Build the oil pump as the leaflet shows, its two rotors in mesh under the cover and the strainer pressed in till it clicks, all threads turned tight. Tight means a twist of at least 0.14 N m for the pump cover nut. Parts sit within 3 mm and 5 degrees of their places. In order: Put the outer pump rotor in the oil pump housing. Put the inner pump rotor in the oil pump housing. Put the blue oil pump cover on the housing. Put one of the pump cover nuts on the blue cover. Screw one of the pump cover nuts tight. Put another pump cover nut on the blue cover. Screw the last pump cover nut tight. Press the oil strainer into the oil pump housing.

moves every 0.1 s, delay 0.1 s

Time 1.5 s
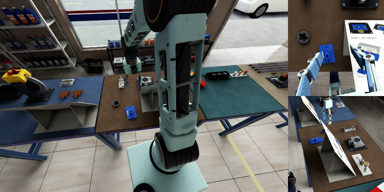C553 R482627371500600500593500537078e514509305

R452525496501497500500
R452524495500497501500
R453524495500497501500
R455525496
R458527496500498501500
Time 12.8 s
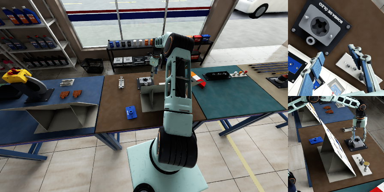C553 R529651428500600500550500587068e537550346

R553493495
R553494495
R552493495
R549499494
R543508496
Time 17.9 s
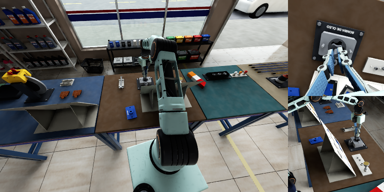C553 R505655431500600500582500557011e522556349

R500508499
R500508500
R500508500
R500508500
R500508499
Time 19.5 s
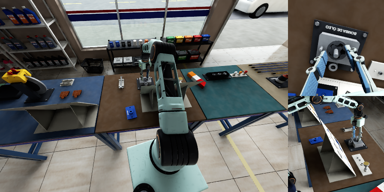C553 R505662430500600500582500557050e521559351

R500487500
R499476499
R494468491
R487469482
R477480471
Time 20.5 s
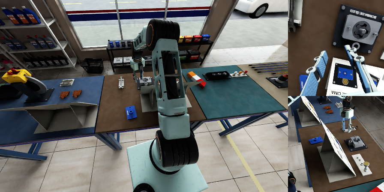C553 R488649409500600501582500558050e516536338

R477504454e493481482
R482504452
R487504449
R492504449
R497504449
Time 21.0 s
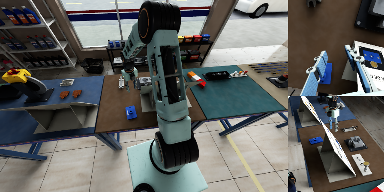C553 R476652383500600501582500558050e511524326

R500504448
R500504448
R500506450
R500514458
R501521468
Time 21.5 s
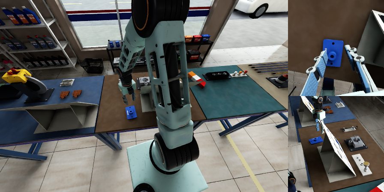C553 R475655353499600501582500558050e507514313

R500523481
R500521491
R500513497
R500504499
R500500500
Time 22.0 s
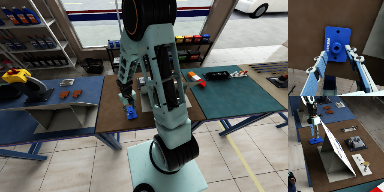C553 R475665345500600500582500558050e503517315

hold
R500502501
R501509501
R501517501
R500519501
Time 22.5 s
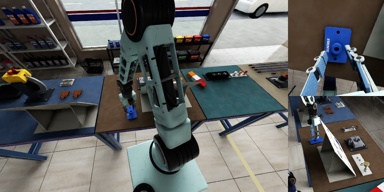C553 R475667345499600500582500558050e503519317

R500516501
R500509500
hold
hold
R501500500500500500460
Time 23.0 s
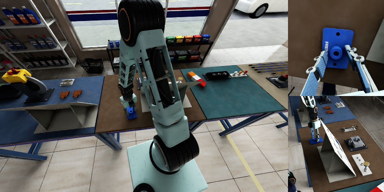C553 R475673346500600500582500558050e499523321

R500500500500500500460
R500500500500500500460
R500500500500500499460
R500500500500500500468
hold
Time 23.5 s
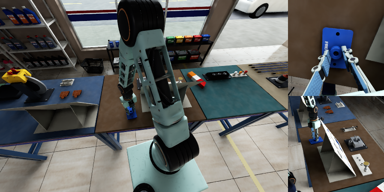C553 R475673346500600500582500558031e499523321

R500498501
R500488502500501500500
R500477506500503500500
R500472518500509500500
R499472531500516499500
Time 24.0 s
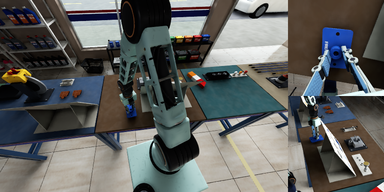C553 R475665350500600500585500552031e503519318

R500478542500521499500
R500485548500525500500
R500489550500526500500
R500489551501526500500
R502489550502526500500
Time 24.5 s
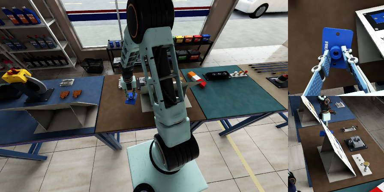C553 R476657372500600499599500513031e504521321

R505489549501526500500
R510489548501526500500e502515517
R516488548501527500500
R521488545501527500500
R525488543501527500500
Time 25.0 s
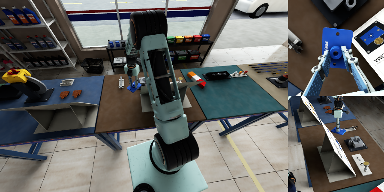C553 R482651399500600499593500463031e504530330

R528489542501526499500
R530489541501526499500
R530489540501526500500
R529491539501525500500
R525501533501521500500
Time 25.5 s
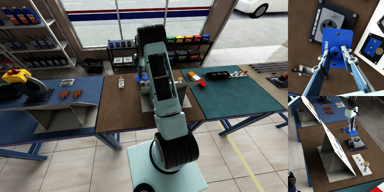C553 R497644421500600499564500423031e508541340

R520512526501516500500
R511518515501509499500
R504517506501504499500
R501510501
R500503500
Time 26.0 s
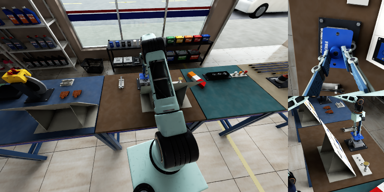C553 R505651430500600500546500411031e511554347

hold
hold
R499503500
R499507500
R499510500
R499509500
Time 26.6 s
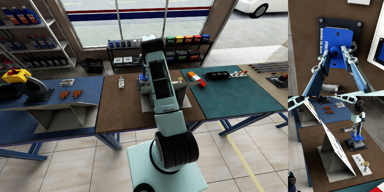C553 R504654430500600500546500411031e511556348

R500509500
R500508499
R500505499
R500501500
hold
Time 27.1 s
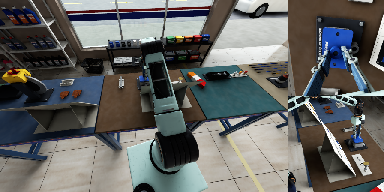C553 R504658430500600500546500411031e510558349

hold
R500503500
R500507500
R500508500
R500506500
R500503500
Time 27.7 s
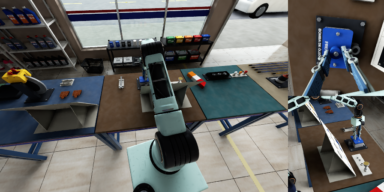C553 R504661430500600500546500411031e510559349

hold
hold
R500502500500500500511
hold
hold
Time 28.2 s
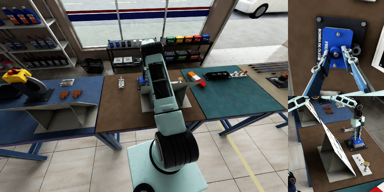C553 R504662431500600501546501411034e510559349

hold
R501493499
R501480500
R503469500500494500500
R508465498499483500500
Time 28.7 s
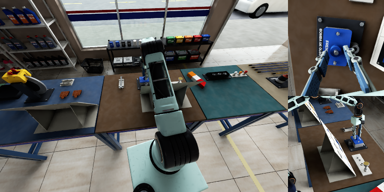C553 R504656431500600501547500412042e510557348

R515474496499472500500
R520490496500462501500
R523502495500456501500
R523505496500456500500
R522505495500456500500
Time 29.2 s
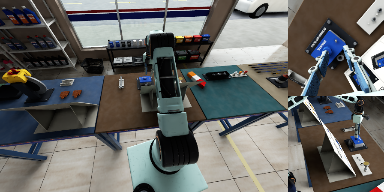C553 R514649428500600500591500458042e518549346

R523504495500455501500
R523504495500455501500
R523505496500454500500
R522505496500455500500
R523505495500456500500
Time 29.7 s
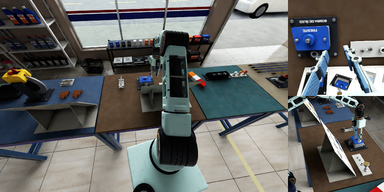C553 R527651426500600500591500542042e530547345

R523504495500456500500
R523504495500455501500
R523505495500454501500
R523505495501455500500
R522504496501456500500
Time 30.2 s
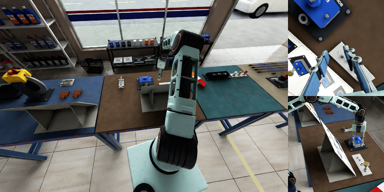C553 R540654423500600500528500596042e542547344

R523504495500455500500
R522510495500458500500
R520517496500462500500
R515523497500471501500
R507525499500485501500
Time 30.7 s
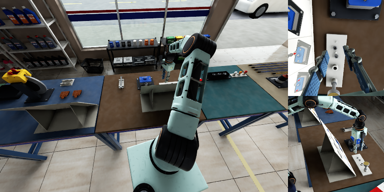C553 R552660420500600500453500588042e554550342

R502519500501495500500
hold
R500501500
hold
hold
R500509499500500500481
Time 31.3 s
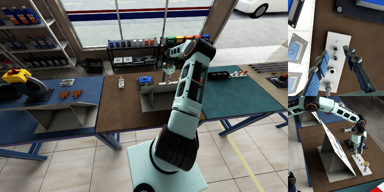C553 R553666420500600500446500584042e556555343

R501518499500499500500
R501519499
R500513500
R500507500
hold
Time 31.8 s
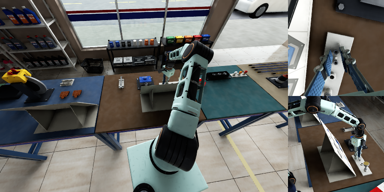C553 R553673420500600500445500583023e557559344

hold
hold
R500500500500500500477
hold
hold
hold
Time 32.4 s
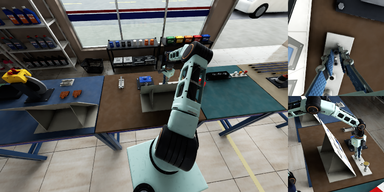C553 R553674420500600500445500583013e556559345

hold
hold
R499494500500499500500
R498482500
R491472501500494500500
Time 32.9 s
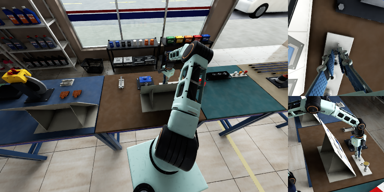C553 R553672420500600500444500583012e556558344

R479468504500485500500
R466473506500477500500
R457481507499471500500
R452486507500468500500
R450488507500467500500
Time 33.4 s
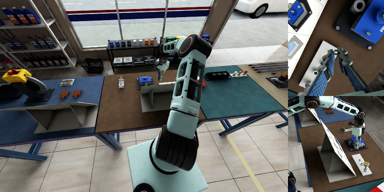C553 R534658423500600500414500550012e549552344

R450487507500467500500
R452488508500468501500
R452488508501467501500
R451489508501467500500
R455494507500470500500
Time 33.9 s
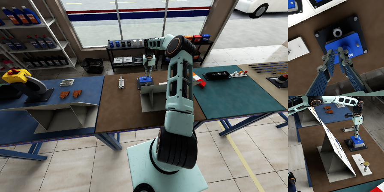C553 R509651427500600500400500496012e539555348

R461506505500475500500e483522510
R475515504501483501500e495523509
R488519502501491501500e500519507
R496515501e502513505
R499508500
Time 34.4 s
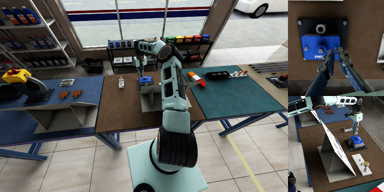C553 R494657429500600500407500462012e532565352

R500502500
R501499500500500500500
hold
R500502500
R501506500
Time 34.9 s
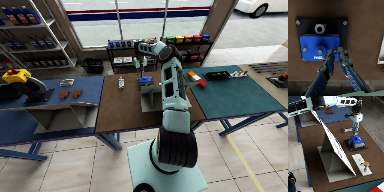C553 R494658429500600500407500462012e532566353

R502509499
R502510499
R501508500
R500504500
R500503500500513500500
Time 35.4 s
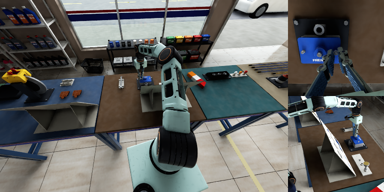C553 R495661429500600500407500462012e533568353

R500503500499537500500
R500503500499554500500
R500503500499558499500
R500503500499559499500
R500503500499559499500
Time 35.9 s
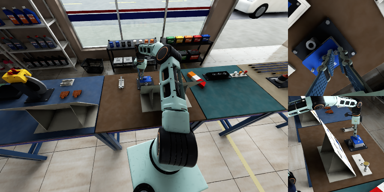C553 R495661429499600500409499541012e530566353

R500503500499559499500e493497499
R500503500499560499500
R500503500499559499500
R500503500499559499500
R501503500499560499500
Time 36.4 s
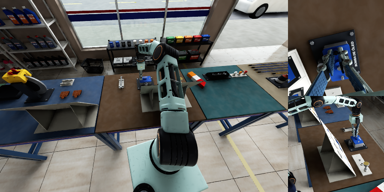C553 R495661429500600500508500600012e525563352

R501503500499560499500
R501503500499561499500
R501503500499560499500
R501503500499560499500e492499499
R501503500499559499500
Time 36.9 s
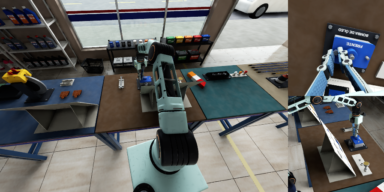C553 R495661429499600500589501545012e520561351

R501503500499559499500
R502504500499560499500
R502504500499559499500
R502504500499559498500
R502504500499559498500
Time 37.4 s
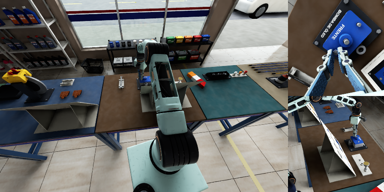C553 R494661430499600500580501440012e515560350

R502504500499560498500
R503504500500560499500
R503504499500560499500
R503504499499560498500e491502499
R503504499499560498500
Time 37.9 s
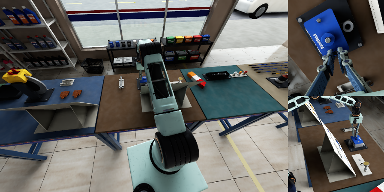C553 R494661430499600501481501402012e509559349

R503504499499559499500
R503504499499560499500
R503504499499547498500
R503503499499523498500
hold
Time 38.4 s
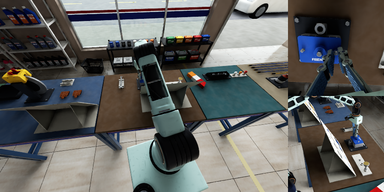C553 R494661430499600501408500460012e503560348

hold
R503503499499500499510
R503503499499500499507
hold
R501501500
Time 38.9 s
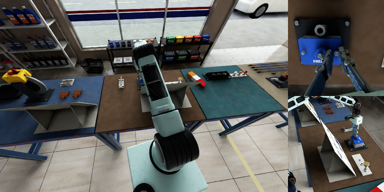C553 R495662429500600500408500462019e503560348

hold
R499500501
R497499501500496500500
R497498501500475501500
R499496500500453501500
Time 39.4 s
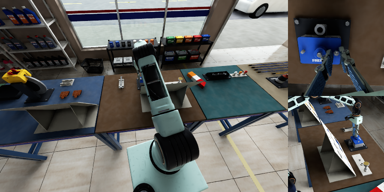C553 R494662429500600500411500455019e503561348

R500495500500443501500
R499496500500442501500
R500498500500442501500
R500500500500442501500
R500500500500441501500
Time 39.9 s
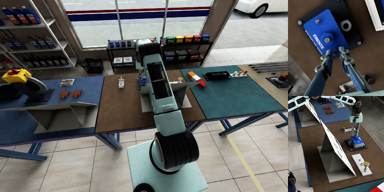C553 R494660429500600500498500400019e508559349

R500500500500442501500
R500500500501442501500
R500500500501442501500
R500499500500441501500e514502502
R500500500500442500500
